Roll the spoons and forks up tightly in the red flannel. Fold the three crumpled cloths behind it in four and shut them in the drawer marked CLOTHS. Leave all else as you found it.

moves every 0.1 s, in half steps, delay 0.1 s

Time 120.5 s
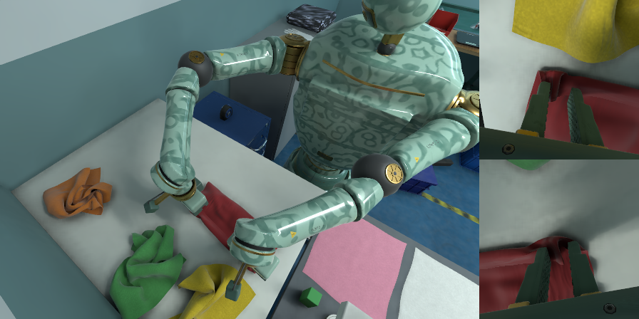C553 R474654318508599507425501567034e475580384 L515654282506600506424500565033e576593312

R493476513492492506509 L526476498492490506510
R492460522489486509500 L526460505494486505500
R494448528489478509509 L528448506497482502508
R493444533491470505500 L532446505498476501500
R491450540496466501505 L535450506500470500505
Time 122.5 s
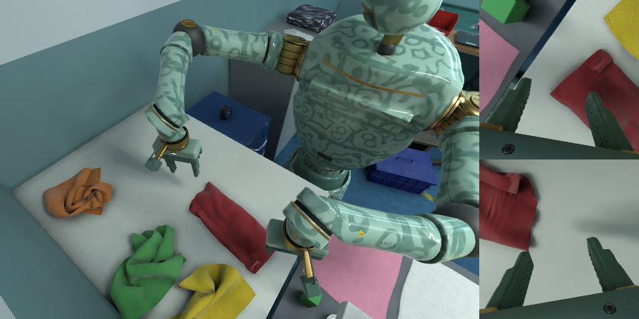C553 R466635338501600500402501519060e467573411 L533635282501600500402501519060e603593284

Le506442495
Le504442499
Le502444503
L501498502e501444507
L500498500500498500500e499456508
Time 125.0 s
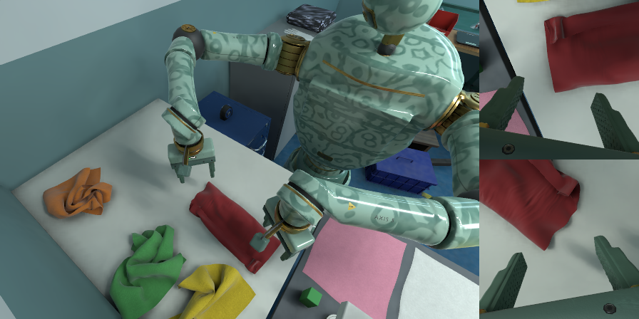C553 R476636334502600494403501474078e467575410 L528635290494600498461500592078e603580284

R515500491496482498500 L491500512498536504500
R515500493496482498500 L491502512498536504500
R515502493497482500500 L493502513500538503500
R515502491497482500500 L491500512500538503500
R515500491496482498503 L491500512501536504503
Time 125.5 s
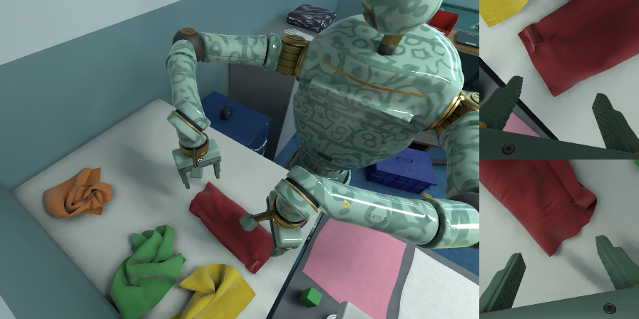C553 R480637331504600491409500458078e467577408 L525636293492600500495500600078e602584284

R515500491496482498500 L491502512501536504500
R515502491496480498500 L491504512501536504500
R517506489496480498500 L490506513501536504500
R517508489496480498500 L490506513501536504500
R518510491498480497500 L490510513501538504500
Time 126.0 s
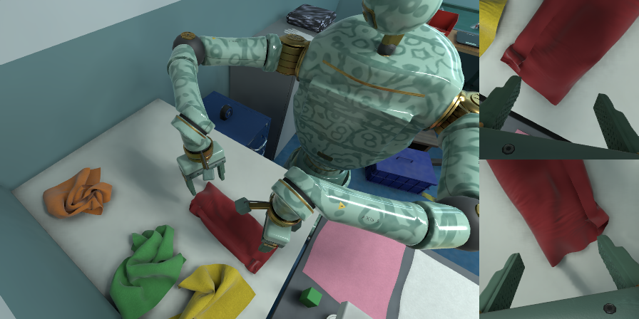C553 R484638328508599489418500443081e467579406 L523637296488599504528500596081e600588285

R517512492498480497500 L490512513501538504500
R517516489496480498500 L490516513501536504500
R517522489496482498500 L488522514504536505500
R519534488496484498500 L487536515504532505500
R519548488498486497500 L487550513502524503500
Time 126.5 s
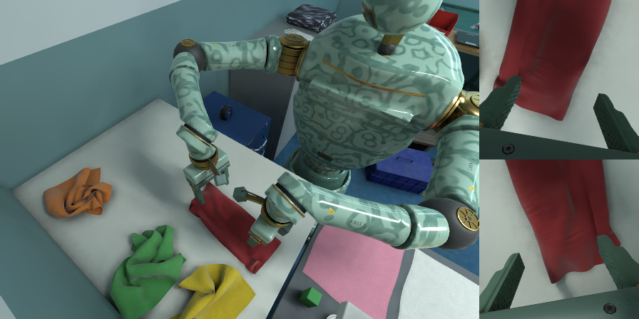C553 R489642325512599488430500429081e468582404 L520642299487599510559499581081e598594287

R513554490499492498500 L492554509500514503500
R508550497 L495552506
R504540499 L498542504
R501528502e502508496 L500530500
R501516502 L500516500500500500500
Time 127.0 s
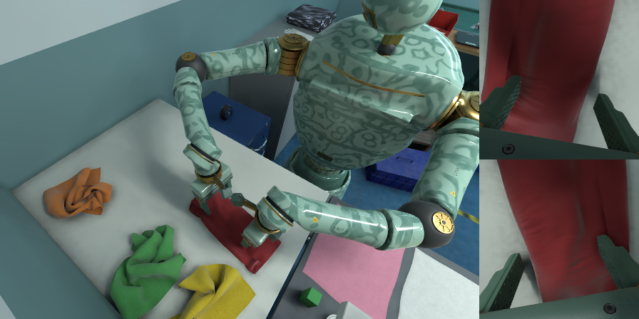C553 R491655324514598488433500425081e468590401 L518655301487598512566500575081e597603290

hold
R501500502
hold
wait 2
R500500500500500500497 L501498502500500500497
hold
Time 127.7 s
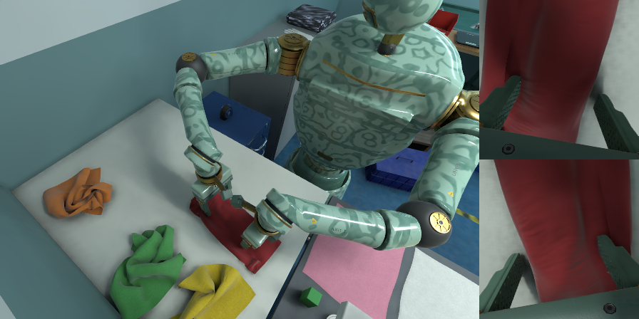C553 R491656324513598488433500425081e468590401 L518656301487598512566500575081e597605291

R501500502500500500496 L500498500500500500497
hold
hold
R501500502500500500497 L501500502500500500497
hold
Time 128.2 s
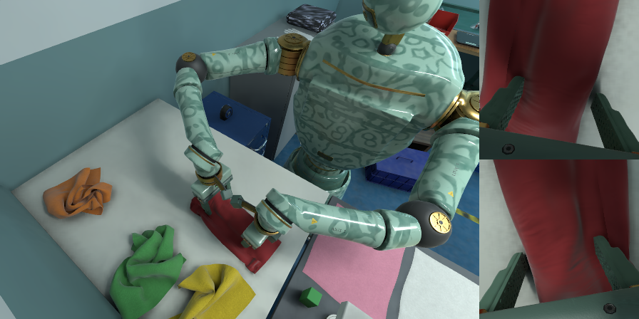C553 R491656324513598488433500425071e468590401 L518656301487598512566500575071e596604291

R500500500502500499497 L501500502500500500497
hold
hold
hold
R501500502500500500497 L500498500500500500497
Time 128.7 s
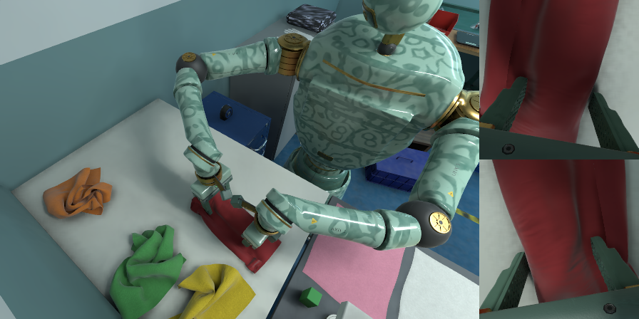C553 R491656324514598488433500425068e468590401 L518656301487598512566500575069e597605291

hold
R501500502500500500497 L501498502500500500497
hold
R501500502500500500497 L502498499500500500497
hold
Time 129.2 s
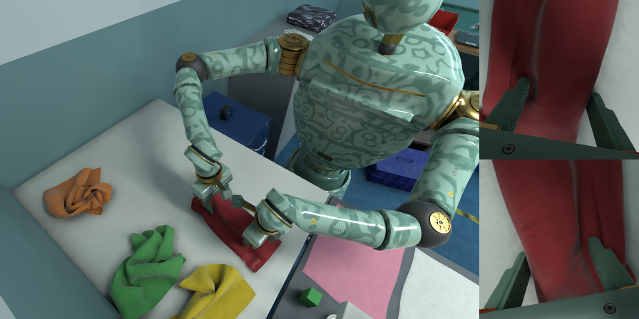C553 R491656324513598488433500425059e468590401 L518656301487598512566499575060e597604291

hold
R500500500 L501500502
R500500500500500500497 L501500502500500500497
hold
R501500502500500500497 L500498500500500500497
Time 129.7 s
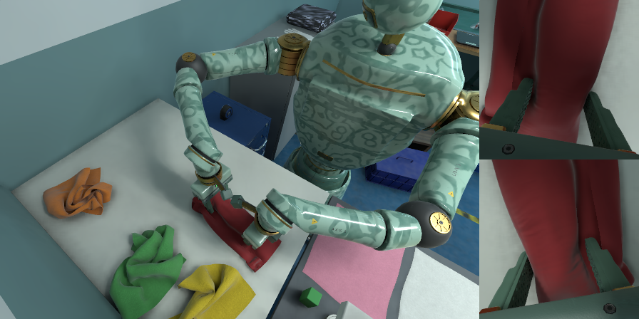C553 R491656324513598488433500425057e468590401 L518656301487598512566499575057e597605291

hold
R501500502500500500497 L500498500500500500497
L501500502
R500500500502500499497 L501500502500500500497
hold
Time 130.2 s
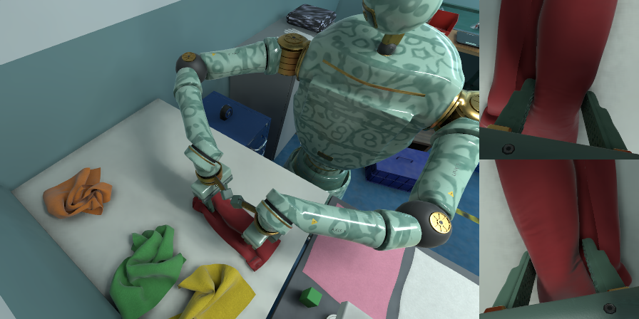C553 R491656324513598488433500425048e468590401 L518656301487598512566499575049e597604291

R500500500500500500497 L500498500500500500497
hold
L501498502498500501497
hold
R501500502500500500497 L501500502500500500497
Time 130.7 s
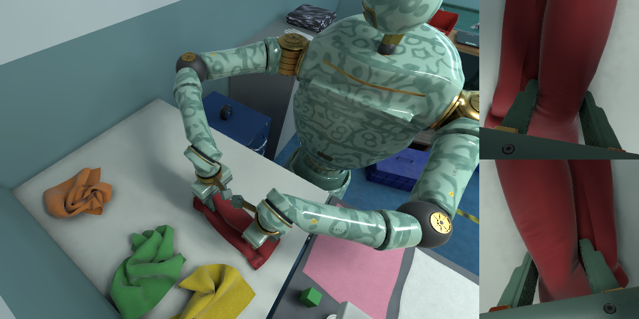C553 R491656324513598488433500425045e468590401 L518656301487598511566500575044e597604290

hold
R500500500500500500497 L500500500500500500497
hold
R502500499500500500497 L501500502500502500497
hold
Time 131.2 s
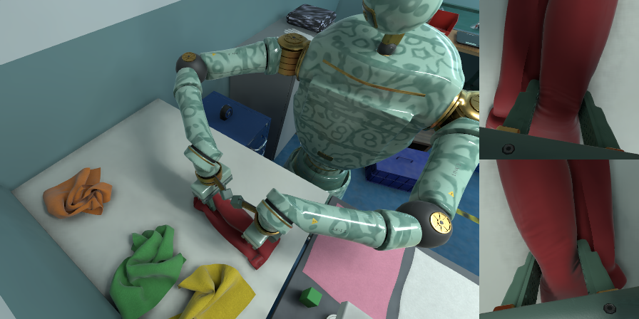C553 R491656324513598488434500425037e468590401 L518656300487598512566500575041e597604290

R501500502500500500497
L500500503500500500500
R500500500500500500497 L500500503500500500497
hold
R502500499499500498497
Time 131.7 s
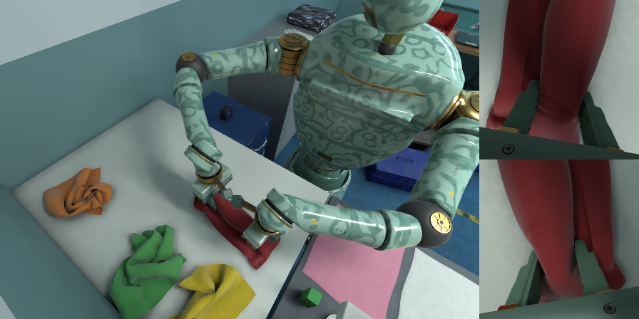C553 R491656324513598488434500425034e468590401 L518656301487598512566499575041e597604291

hold
R500500500500502500500
hold
hold
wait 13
R502488499 L501488502
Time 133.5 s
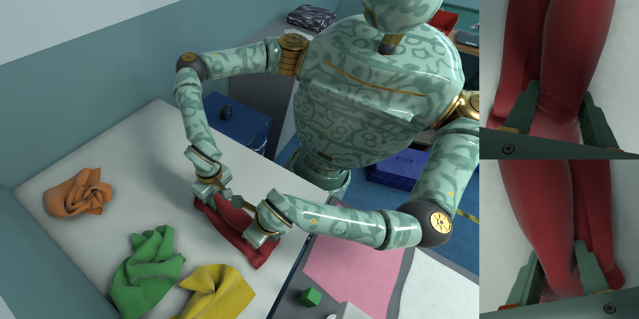C553 R491656324513598488434500425034e468590401 L518656301487598512566499575041e597604291

R503474500 L501474502
R505456504500502500497 L504458505500500500497
R507448509 L509448508
R513446513500500500497 L513446513498502501500
R514448515498500501500 L514446515
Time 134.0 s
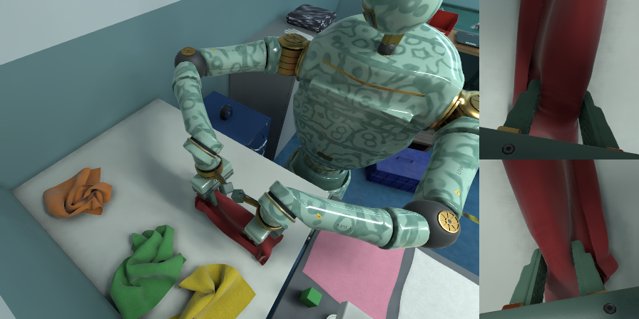C553 R492649325513598488433500425029e468586402 L518649301487598512566499575041e597600289

R516452518495500504497 L518448519495500504500
R515464516495500504500 L515462516494500505500
R510482510497500502497 L507482509
hold
R500500500500500500497
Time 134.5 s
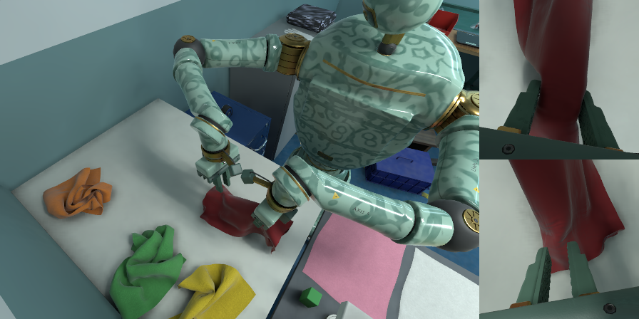C553 R495638328511598484433495426020e467581406 L522638305484598508566504575041e600594286

hold
R501498502500500500497 L501498502500500500497
L501498502500500500497
R501500502500500500497 L500500500500500500497
L500500500500500500497
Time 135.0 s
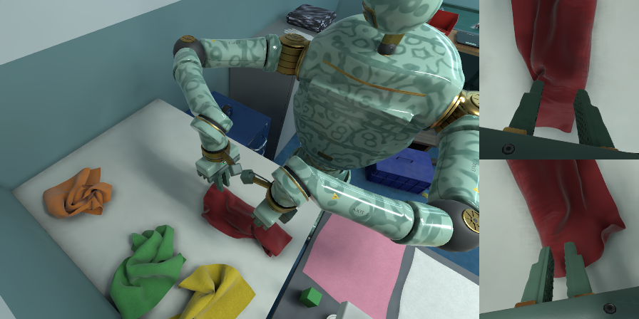C553 R495639328511598484433495426014e467581406 L521638305485598508566504575035e600594286

R501498502500500500497 L501500502500500500497
R500498500 L501500502500500500497
R500498500500500500497 L503498500500500500497
L502498499500500500497
L500498500500500500497
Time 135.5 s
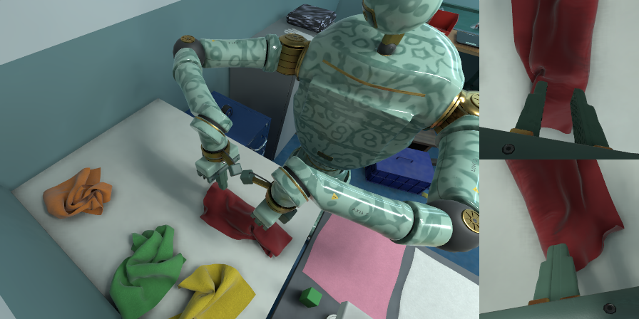C553 R495638328511598484433496426000e467581406 L522639305485598508566504575027e600594286

L501500502500500500497
L501500502500500500497
L501498502500500500497
L500498500500500500497
L500498500498500501497
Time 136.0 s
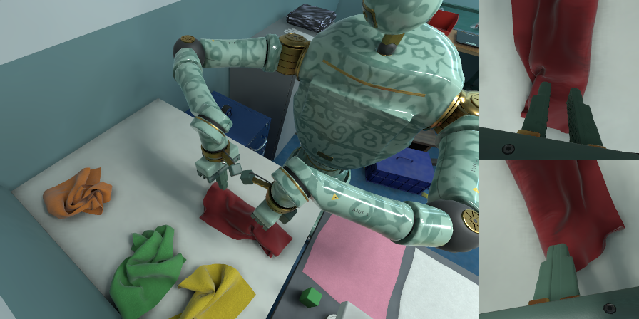C553 R495638328511598485433496426000e467581406 L522639305485598509566504575020e600594286

L501500502498500501497
L501500502500500500497
L501498502500500500497
L501498502500500500497
L500498500500500500497
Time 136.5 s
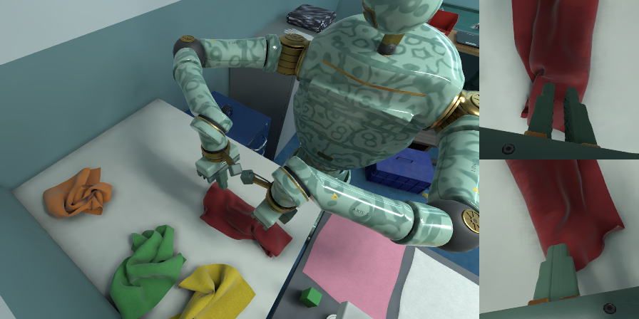C553 R495638328511598485433496426000e467581406 L521639305485598508566504575012e600594286

L500500500500500500497
hold
L501498502500500500497
hold
hold
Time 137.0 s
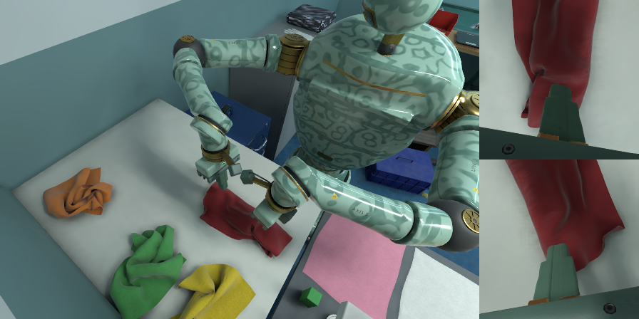C553 R495638328511598485433496426000e467581406 L521639305485598508566504575000e600594286

R488500507498498497515 L515500491504498502515
R472500516497496492540 L532498480509496505540
R458498525493492485534 L548498468516494511529
R448498530490490480528 L561500461518492514527
R441500535486490475500 L564500455520492520500
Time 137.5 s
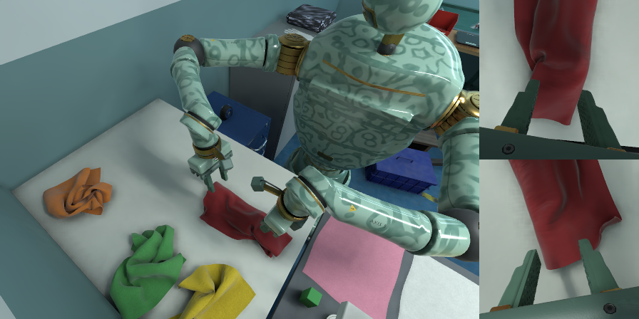C553 R490638331517597482435497424043e466583412 L527638301480597514564502577043e608597281

R443502537482492473515 L564500455523494523514
R451510535481494472500 L558508460522494526500
R461518531479496473506 L547514466520494525506
R468522525482496476500 L536518475517496522500
R476520518484498479500 L527516482513498517503
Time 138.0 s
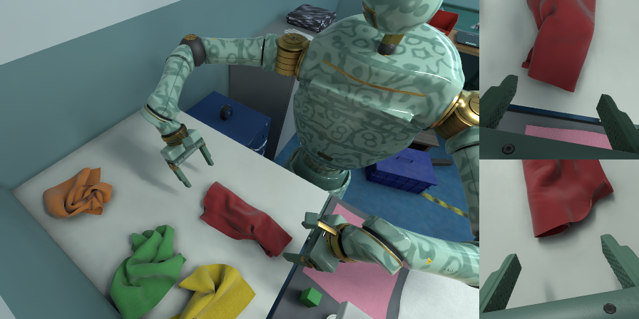C553 R476641340541586470441500419089e466590428 L543640290459587529559501581088e635608276

R484516512488498484500 L517514489510500513500
R491512507491500489500 L511510491507500509500
R495506504495500494500
R498500501499500498503
hold
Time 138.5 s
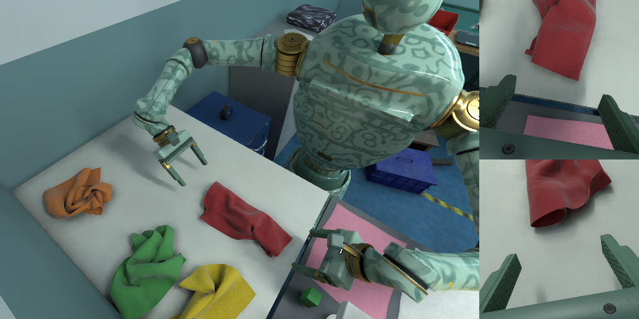C553 R472645343552576462442500419089e467593432 L547643287450579536558500581091e644615278

L501500502
hold
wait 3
R503500500
R505500496 L504498499501498502500 B500500498
R507500489500498500500 L512498496 B500500495
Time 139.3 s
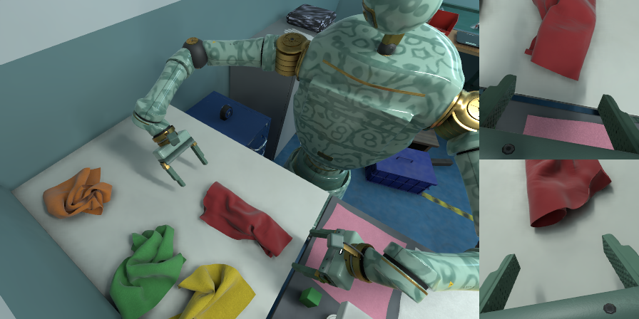C553 R472645342552577463442500419092e467593431 L547644287450579536558500581091e644615278

R509498483500496500500 L518498494500496500500 B500500491
R512498476500494500500 L523498490500494500500 B500500487
R517498469500494500500 L527500486500494500500 B500500484
R517498464500492500500 L533500484500494500500 B500500481
R521498461500492500500 L535500483500492500500 B500500479
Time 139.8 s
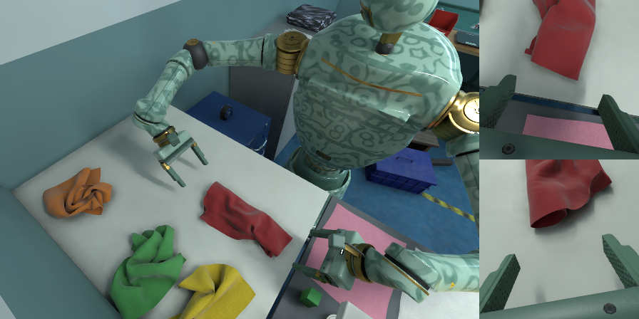C553 R472645342552577463442500418092e467594431 L548643287450579536558500582091e645614277

R522500460500492500500e497498457 L537500482500490500500 B500500478
R521500458500492500500 L538498481500492500500 B500500478
R519498460498492501500 L538498483500492500500 B500500479
R519498462498492501500 L536500485500492500500 B500500480
R517498467500492500500 L532498485500494500500 B500500481
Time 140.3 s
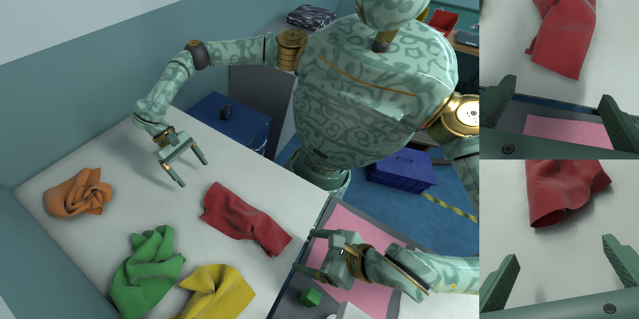C553 R472645342552577463442500418092e468595431 L547644287449579535558500582091e646613275

R515498471500494500500 L527498486500494500500 B500500484
R512498476500496500500 L521500491 B500500487
R509498483 L515500493500496500500 B500500491
R505498491500498500500 L509500495 B500500495
hold
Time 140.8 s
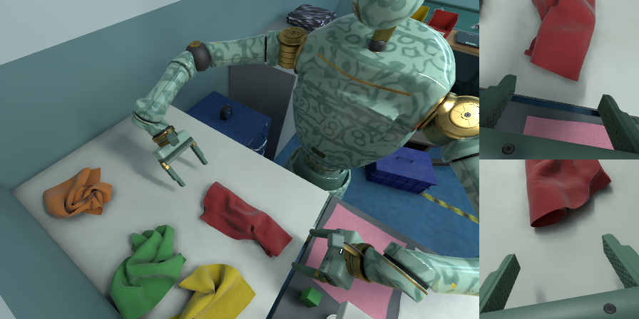C553 R472645342552576463442500419092e469596431 L547643287449579536558500582091e646612273

hold
L501498502
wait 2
R502494496502508503496 L497496500498492497496
R503490490505516506494 L493494501495484494500
R502486486507524509495 L490490500495478491495
R502486483509528511494 L487490500494472489500
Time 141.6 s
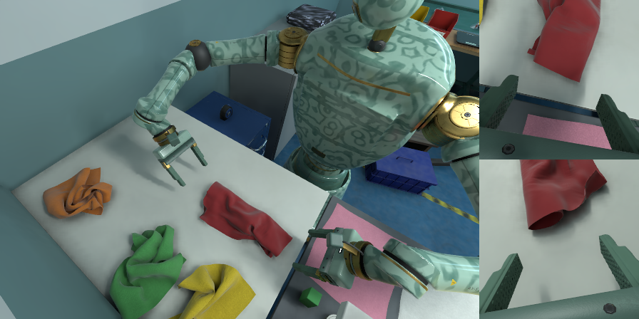C553 R472644341549578461438500422086e469594431 L547643287449580531553500585087e645611273

R504484479511530511495 L486490498493468488495
R504486479514532512494 L486490498493468485500
R504486479514532512500 L486492498496468485495
R504488479513532510495 L484494499496468485500
R505488481515532509500 L484494499496468485495
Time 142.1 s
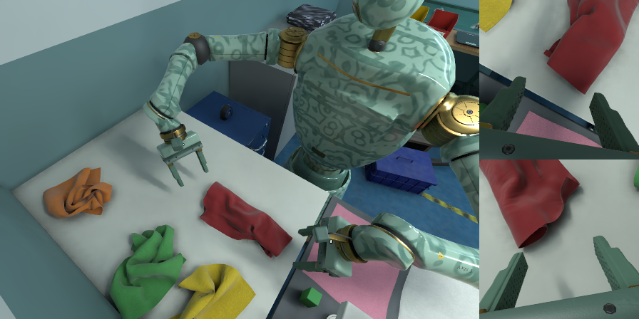C553 R472640336529587460418500442074e469588430 L543641286453587514528500596072e639607271

R505490481513532507496 L484494499498468484500
R505490481513532507500 L486496498498468484497
R504492479515532506496e505464461 L487498500498468484493
R504492479516532505500 L486498501501468484500
R507494479516532505497 L486498501501468484497
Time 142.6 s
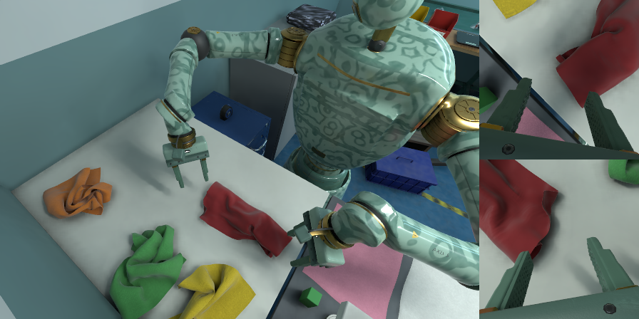C553 R474638330512593465405500469061e469581422 L539640286464593499498500600060e627602269

R507494479516532505500 L486498501503468485500
R507496479515534503496 L486498501503468485500
R507496479516532501500 L487498500503468485500
R507498479516532501497 L486498501503468485495
R507498479516532501500 L484498499506468485500
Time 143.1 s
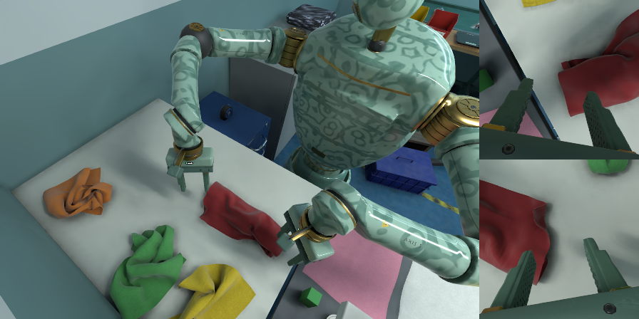C553 R475637325501598478400500498054e473574409 L535640286479597493469500595057e615596270

R507500482517532499497 L486500501507468487500
R507498482516532498500 L486502501507468487500
R508500481515532496497 L486502501507468487496
R507502479515532496500 L484502502509468488500
R507502479515532496497 L485504504511468489500
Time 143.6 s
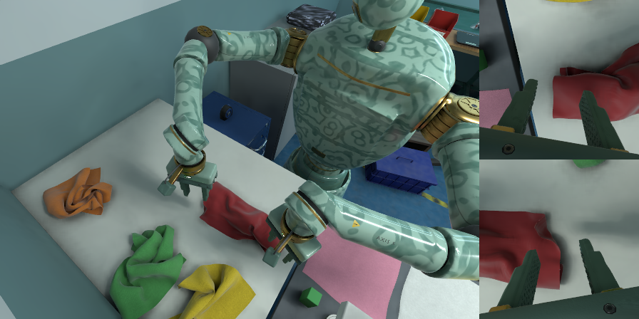C553 R477637319498600493404500528045e479570395 L530640286494600495442500581048e604590273

R510504480514532495500 L486506501511468489500
R510508480512532493500 L486510501510468490500
R512516480511526494500 L487518503509474493500
R512522483508520497500 L491526502508480494497
R510530490 L496528501
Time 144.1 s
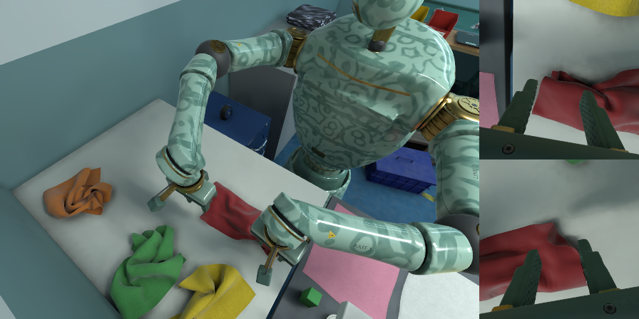C553 R480640314504600505416500554042e487573382 L526643286503600505421500562048e596589277

R505530496502504499500e504528492 L498524501
R503520500500500500500 L501514502
hold
hold
R500498500
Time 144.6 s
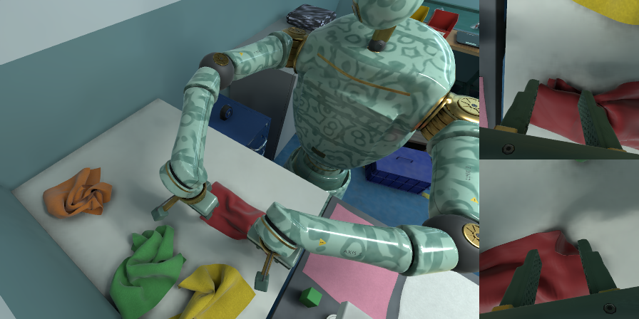C553 R481646312505600507418500558042e489578379 L526648286505600507419500558045e595591277

hold
hold
hold
R501510502 L500510500
R503522500 L500520500497498502500
R503528500 L500526500495500504500
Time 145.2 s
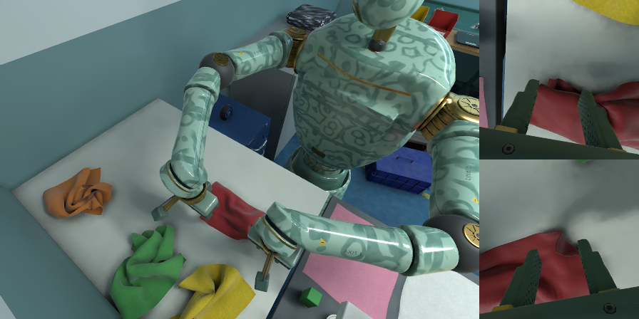C553 R481647312505600507418500558042e489579379 L526649286505600507419500558045e595592278

R503528500 L500526500495500504500
R503528500 L501528502497500502500
R500526500 L501524502497500502500
R500516500 L503514500
L501504502
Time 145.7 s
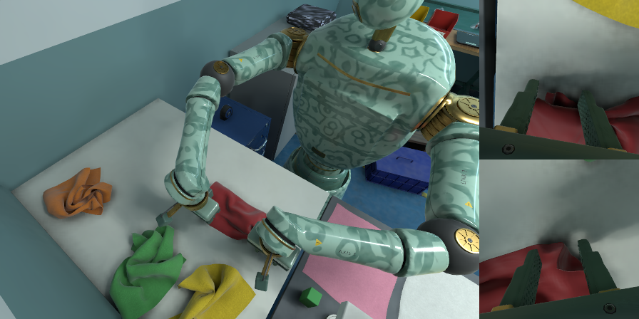C553 R481655312505600507418500558042e489583378 L526657286502600503419500558045e596596277

hold
L500498500
hold
hold
R501498502500500500492 L501498502500500500493
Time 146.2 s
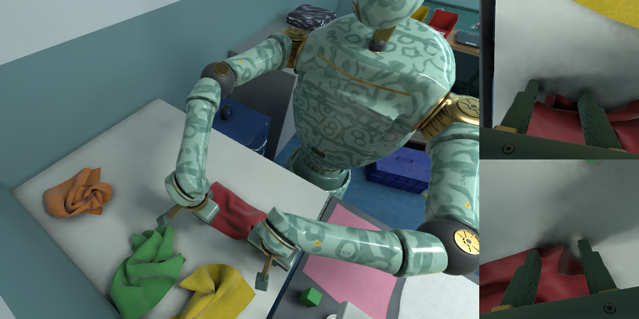C553 R481655312505600507418500558042e489584378 L526657286502600503419500558045e596597277

hold
hold
hold
R500498500500500500493 L500498500498500501492
hold
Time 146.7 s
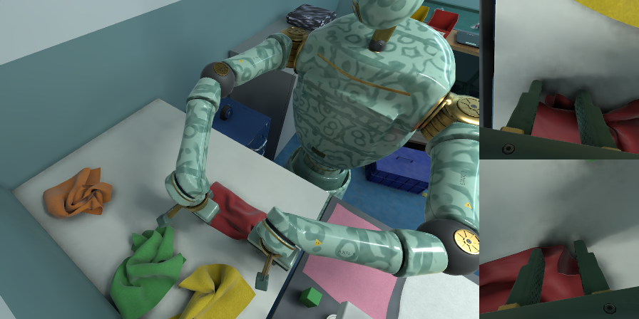C553 R481655312505600507418500558026e489584378 L526657286502600503419500558029e596597277

hold
hold
R501498502500500500493 L501500502500500500492
hold
hold
hold
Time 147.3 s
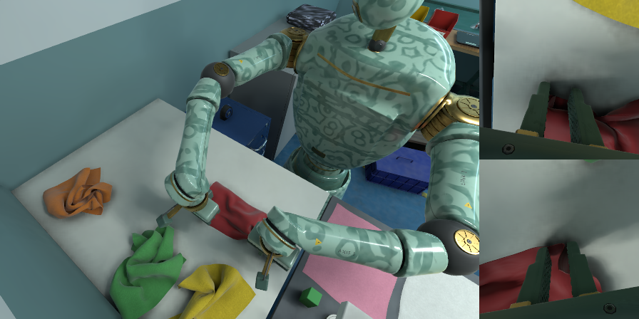C553 R481655312505600507418500558020e489584378 L526657286502600502419500558022e596597277

R501500502500500500494 L501498502500500500493
hold
hold
hold
R500498500500500500495 L500498500500500500494
hold
